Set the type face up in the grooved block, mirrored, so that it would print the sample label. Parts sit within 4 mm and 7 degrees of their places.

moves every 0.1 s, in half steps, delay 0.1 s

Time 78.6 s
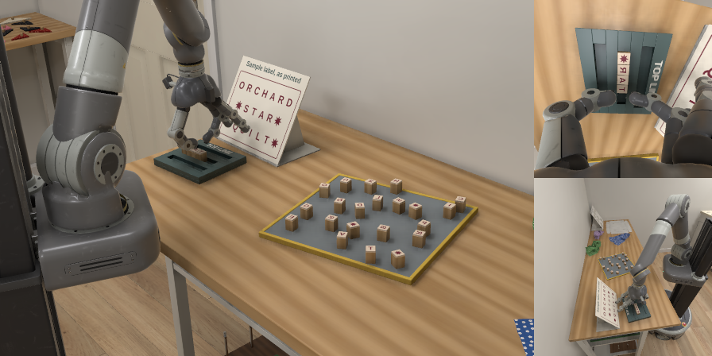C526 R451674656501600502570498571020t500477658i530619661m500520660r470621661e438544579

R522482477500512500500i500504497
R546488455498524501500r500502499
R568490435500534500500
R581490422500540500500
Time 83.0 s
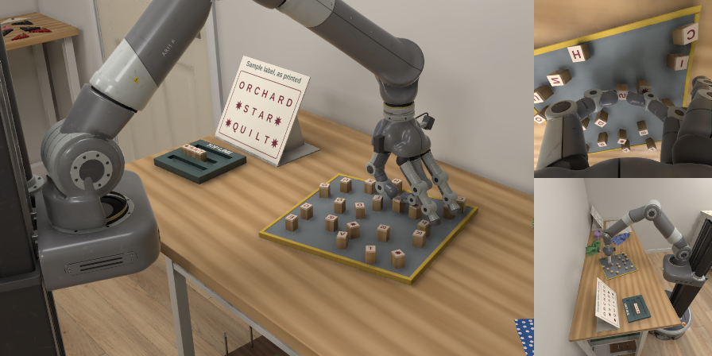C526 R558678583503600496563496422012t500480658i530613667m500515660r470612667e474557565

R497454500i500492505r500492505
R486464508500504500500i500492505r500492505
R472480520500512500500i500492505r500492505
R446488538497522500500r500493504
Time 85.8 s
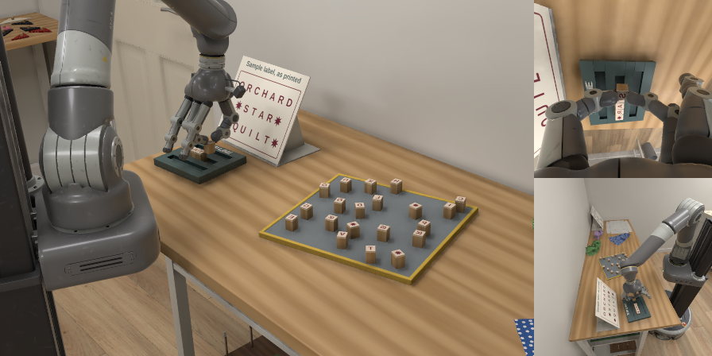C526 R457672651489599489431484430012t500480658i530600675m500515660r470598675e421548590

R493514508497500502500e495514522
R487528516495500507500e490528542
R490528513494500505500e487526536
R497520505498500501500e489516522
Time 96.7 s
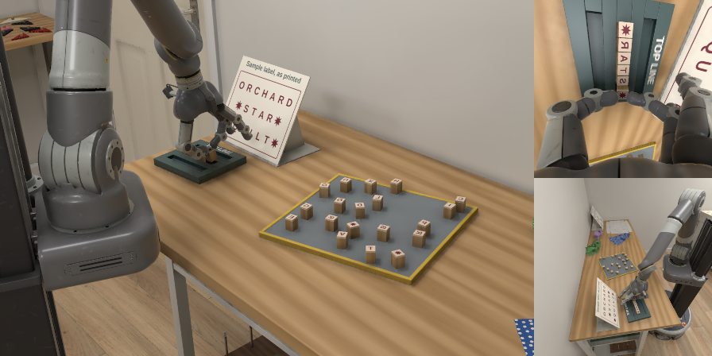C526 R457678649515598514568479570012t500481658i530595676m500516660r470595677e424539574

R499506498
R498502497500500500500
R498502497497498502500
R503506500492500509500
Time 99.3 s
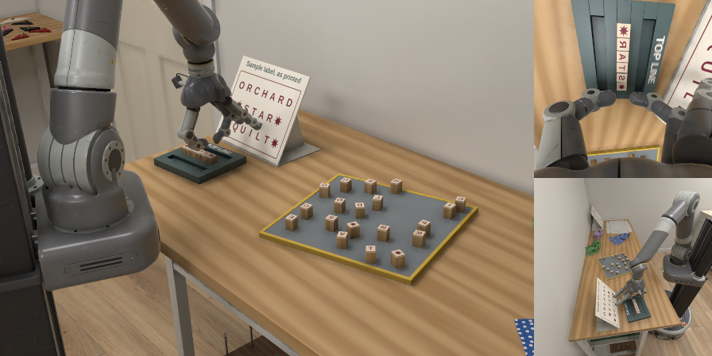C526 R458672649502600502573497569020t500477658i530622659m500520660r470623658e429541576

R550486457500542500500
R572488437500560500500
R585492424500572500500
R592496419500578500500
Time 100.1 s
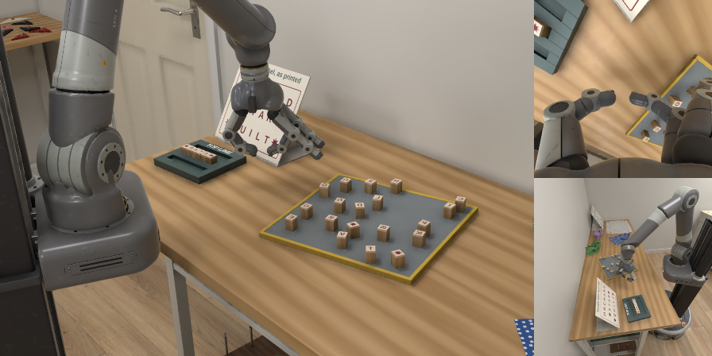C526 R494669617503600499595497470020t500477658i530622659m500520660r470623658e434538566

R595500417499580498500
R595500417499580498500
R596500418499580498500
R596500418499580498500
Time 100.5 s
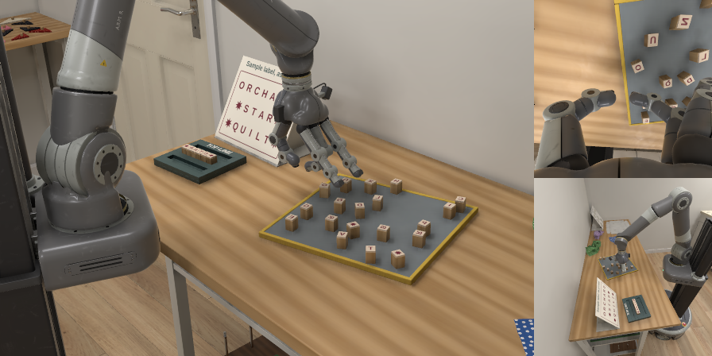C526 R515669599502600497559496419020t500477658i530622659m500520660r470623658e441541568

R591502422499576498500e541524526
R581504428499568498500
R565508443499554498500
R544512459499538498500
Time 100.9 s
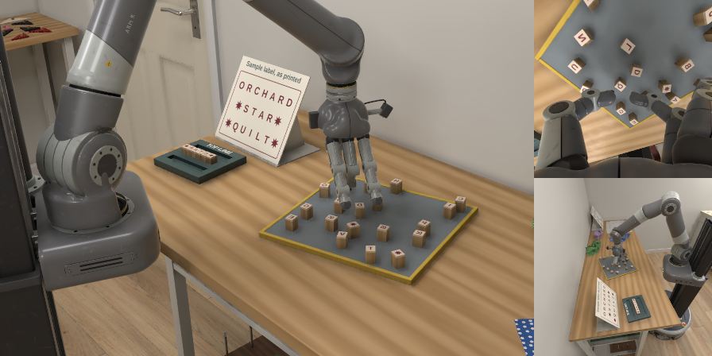C526 R533670583500600496510496401020t500477658i530622659m500520660r470623658e451546573

R525514477499520498500
R511514491500508500500
hold
hold
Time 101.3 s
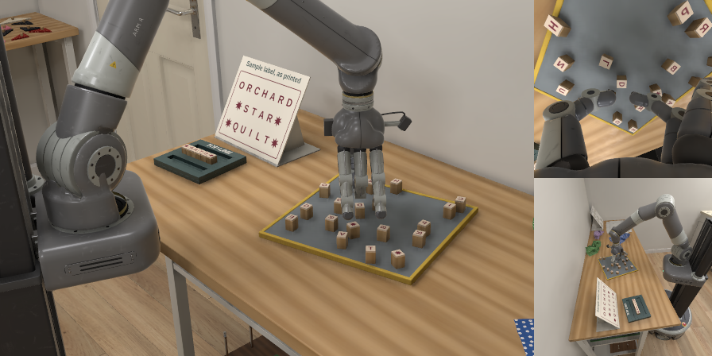C526 R536673580499600496500496400020t500477658i530622659m500520660r470623658e455549574

R498500501499500498500
R500500500
hold
R502502499
R503520500500498500500
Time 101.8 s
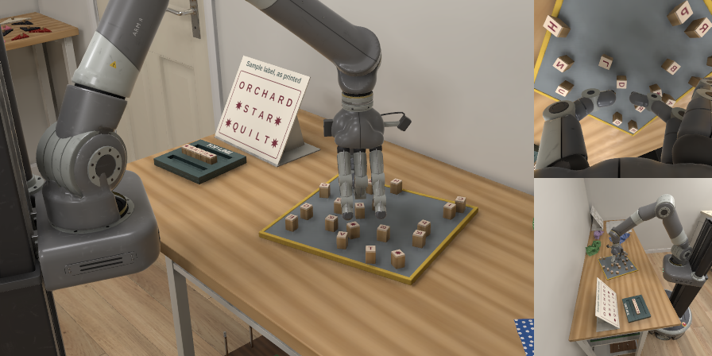C526 R536673580500600495499495400020t500477658i530622659m500520660r470623658e454549575

R504536499
R504534499500498500500
R503524500
R500514500
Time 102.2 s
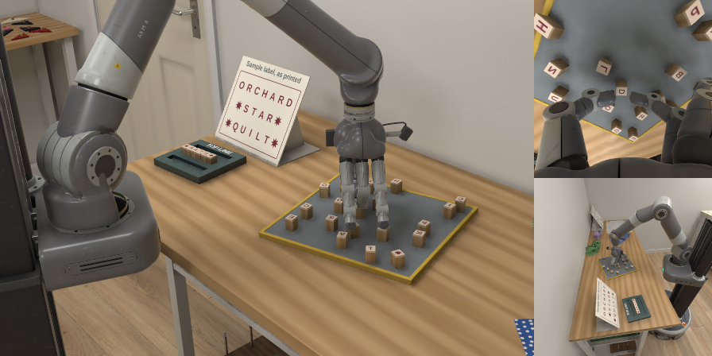C526 R537679580500600495501495400020t500477658i530622659m500520660r470623658e458551576

R500506500t500504500m500496500
R500502500t500505500m500495500
Rt500505500m500495500
Rt500504500m500495500
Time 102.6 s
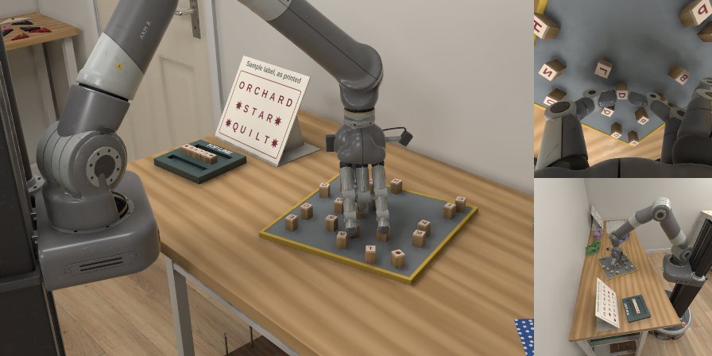C526 R537681580500600495501495400015t500479658i530622659m500517660r470623658e459552577

Rt500499500m500499500
Rt500501499i500501499m500496498r500500499
Rt500502497i500497502m500494496r500496503
Rt500503497i500494505m500494496r500493506
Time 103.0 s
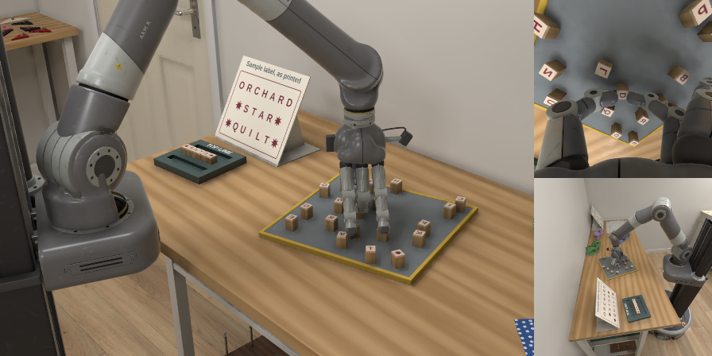C526 R537681580500600495501495400012t500480658i530621660m500516660r470621660e458552577

R500498500t500505497i500493506m500492496r500494505
R500490500i500495504r500495504
R500478500i500495503r500495504
R500462500i500496503r500495503
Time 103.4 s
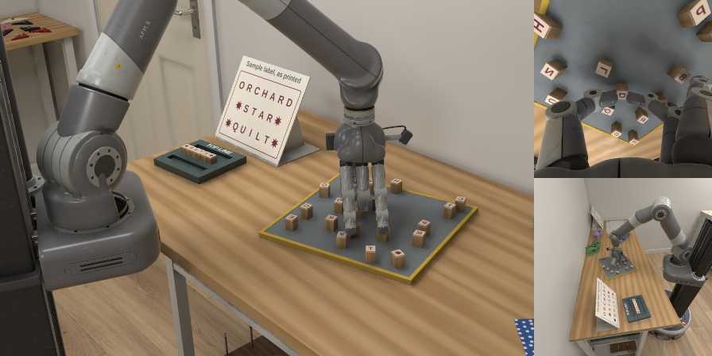C526 R537678580500600495501495400012t500480658i530611668m500515660r470612668e457551576

R498454501
R490464510500502500500i500496503r500499500
R478480523500506500500i500498501
R457488545498512501500
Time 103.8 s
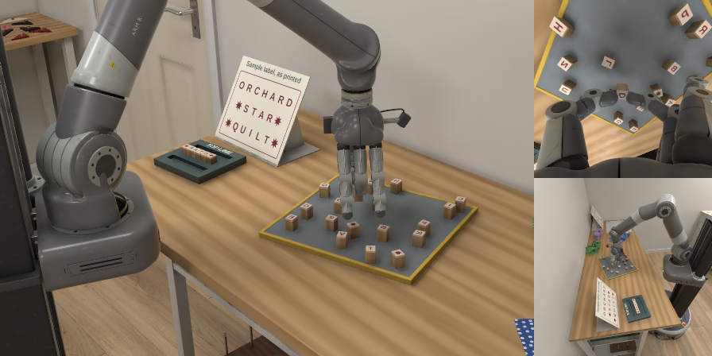C526 R535671582500600496499496400012t500480658i530607671m500515660r470602674e452548574

R437490566498516501500
R424492578496518501500i500497501
R418492583496520501500i500496503
R416496587496522501500i500495503m500493497
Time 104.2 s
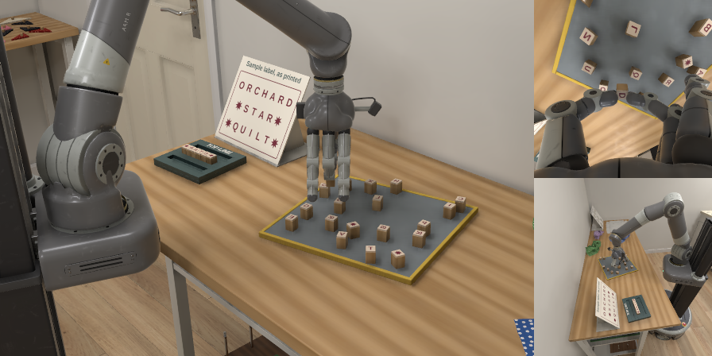C526 R521669596500600494487494401012t500480658i530605671m500515660r470602674e444545577

R416500587497522502500
R418500586497520502500i500501499
R417500585498520501500i500500499
R416500587498520501500i500499500
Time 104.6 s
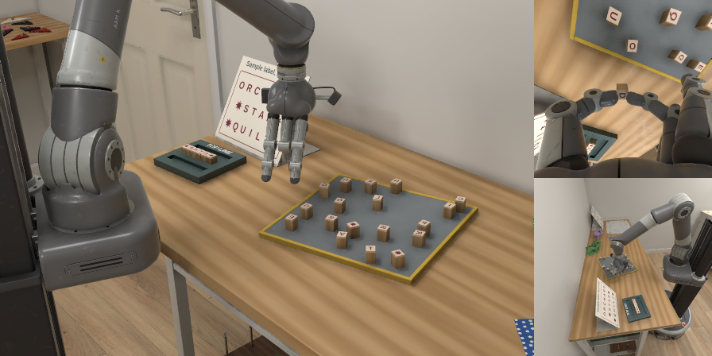C526 R503669616498600491470491405012t500480658i530603673m500515660r470602674e433545582

R416500587497520502500i500496502
R416500587497522502500i500495503
R418500586497522502500
R417500585497520502500
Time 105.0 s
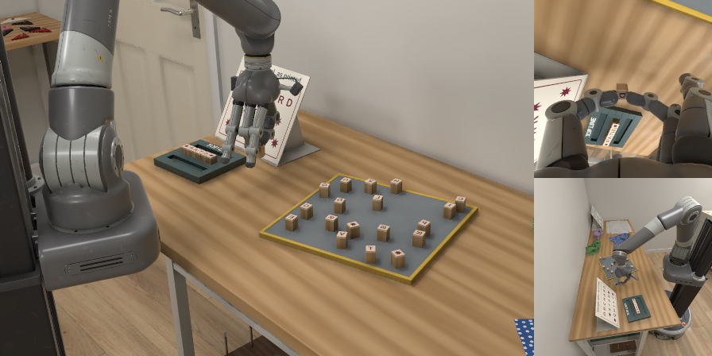C526 R484668636495599490455489412012t500480658i530599675m500515660r470602674e424547588

R418502586500520503500
R417500585500520503500
R417500585498520501500
R420504582498520501500
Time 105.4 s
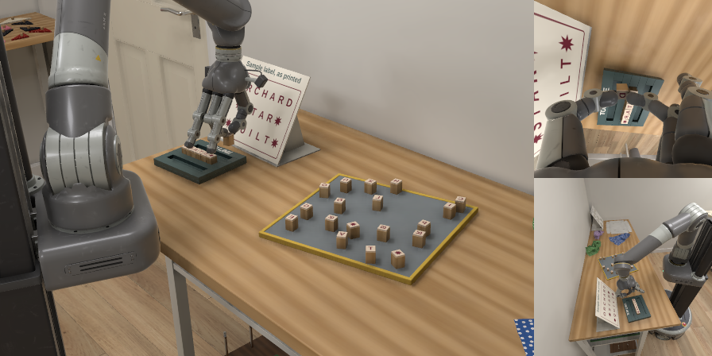C526 R463668657492599488440486421012t500480658i530597676m500515660r470602674e414553597

R428508576500518503500
R445510557500514503500
R462510538500510503500e474526526
R479512522501506502500e475522520
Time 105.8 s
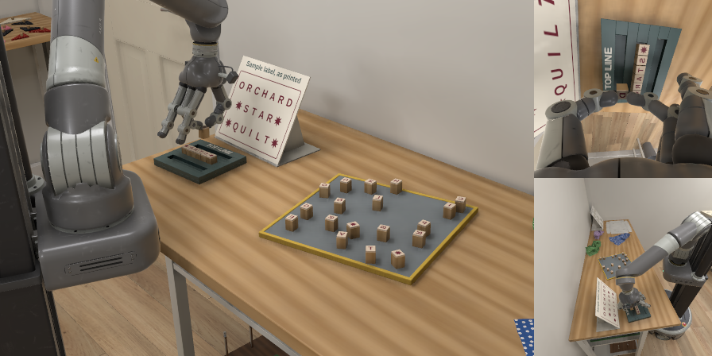C526 R451670670490599488432484429012t500480658i530597676m500515660r470602674e410558603

R490512510e484514512
Re494506505
hold
hold
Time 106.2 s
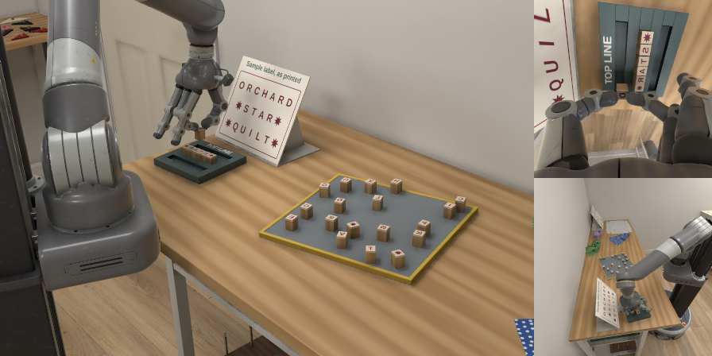C526 R449672672489599489431484430012t500480658i530597676m500515660r470602674e406562606

R500500500
hold
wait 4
R492514509495500504500
R485528517492500509500
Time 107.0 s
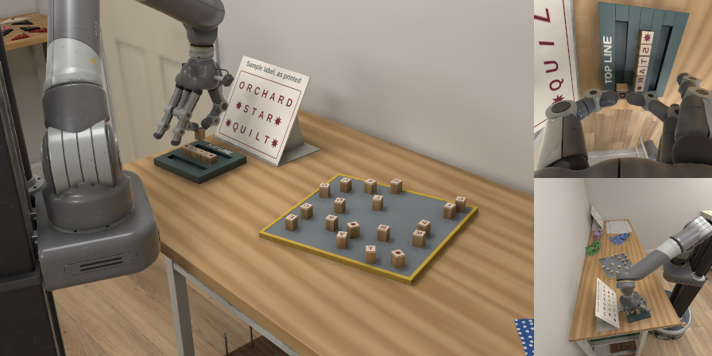C526 R449672672489599488431484430012t500480658i530597676m500515660r470602674e406562606

R490530516
R497520505
R502510499500500500500
R503506500
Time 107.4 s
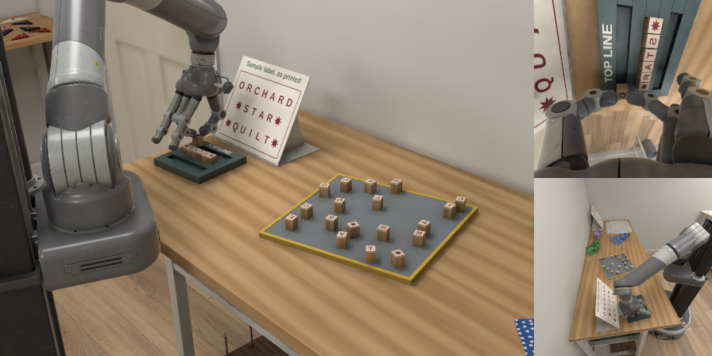C526 R447678675485598485431479430012t500480658i530597676m500515660r470602674e408568611

R502504503
R501500502503500498500
R497504500509500493500e470490488
R493508495513500487500e448488483
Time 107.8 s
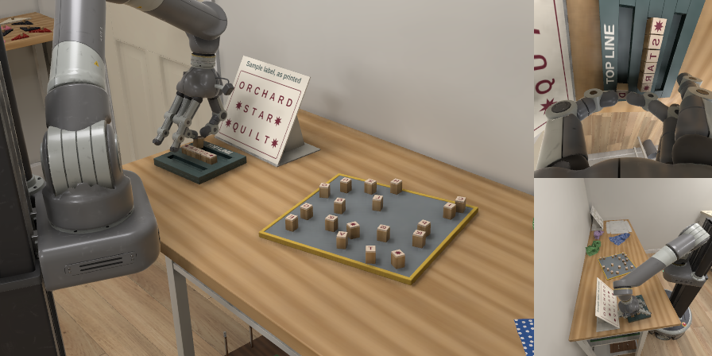C526 R447679675486598486431481430011t500480658i530597676m500515660r470602674e408568612

R492508496511500488500e459492487
R496510498
R500506500502500499500
hold
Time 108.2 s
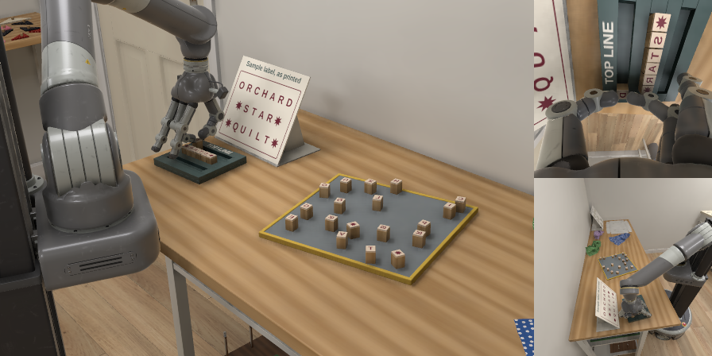C526 R446680675493599493430490429011t500481657i530597676m500516660r470602674e400566609

Ri500501499m500491496r500506496
hold
R500500500
Rt500504499i500498500
hold
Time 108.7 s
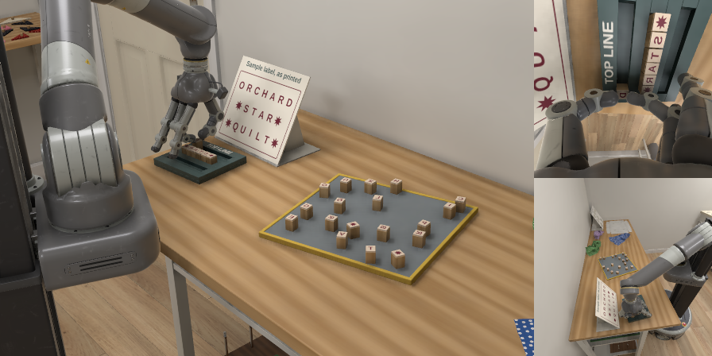C526 R446680675493599493430490429011t500481657i530597675m500516660r470603674e400566609

hold
R500500500
hold
hold
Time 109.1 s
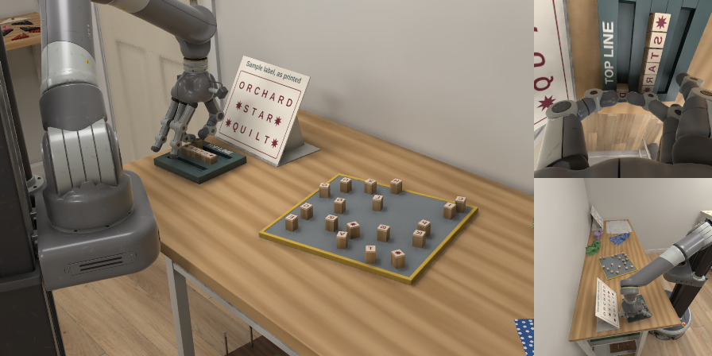C526 R446680675493599493430490429011t500481658i530595676m500515661r470603674e400566609

hold
Ri500499501
Rt500502499m500496498r500503499
Rt500499500i500500499m500501500r500501500
Rt500498500i500500499m500502500
Rt500497500m500503500
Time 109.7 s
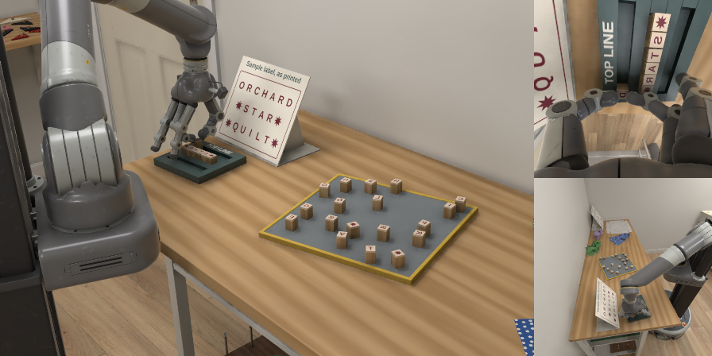C526 R446680675493599493430490429012t500481658i530594676m500516661r470604673e400566609

Rt500496500i500508497m500505500r500504497
Rt500498500i500517491r500513491
Ri500522487r500518487
Ri500519488
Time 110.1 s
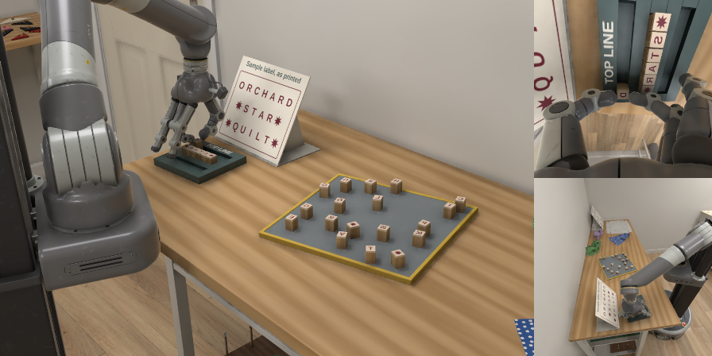C526 R446680675493599493430490429019t500477658i530602672m500520661r470604673e400566609

R500492500i500513491r500509493
R500482500i500507494r500505496
R500470500i500503497r500505496
R499460498i500504496
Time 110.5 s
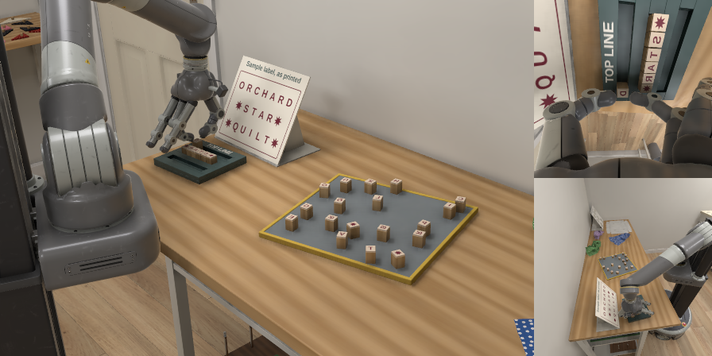C526 R446678675493599493430490429020t500477658i530621661m500521661r470617663e400564608

R502466493500494500500i500505496r500505496
R510480487500484500500r500505496
R522490473500464500500
R532492457500442500500
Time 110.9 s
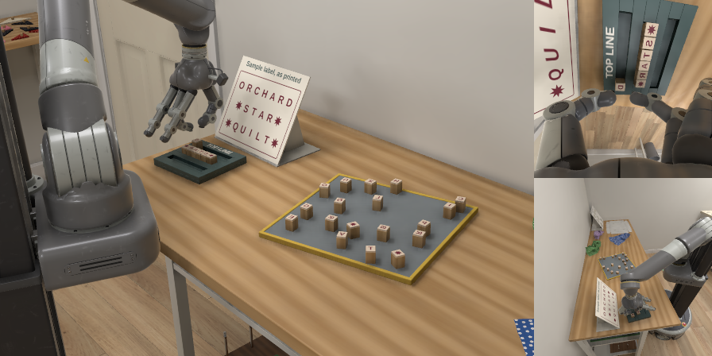C526 R447672673493600493434490425020t500477658i530624658m500521661r470622659e401561605

R539490446502426499500
R544492439502418499500
R546492435500414500500
R547492434500414500500
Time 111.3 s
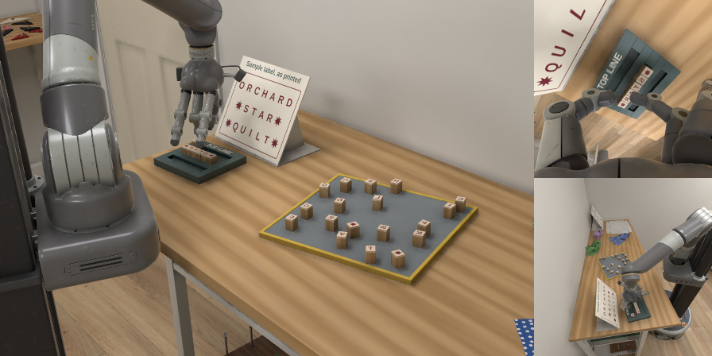C526 R457670660499600491491491401020t500477658i530625657m500521661r470625657e409551594

R547494434502414499500
R547496434502414499500
R547498434500414500500
R548500436500414500500
